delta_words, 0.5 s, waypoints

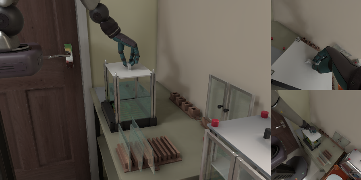R -36 244 997, -1 100 3, 97 0 24, 7, tips 14 37 125, 21 58 127, 4 60 125, -13 61 121, -28 77 109. Base. Camera 506, 0 35 94, 100 1 0

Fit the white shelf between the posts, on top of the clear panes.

R down 37 close 7t500513496i499490497m500496498r500499500l500500500 B500500500
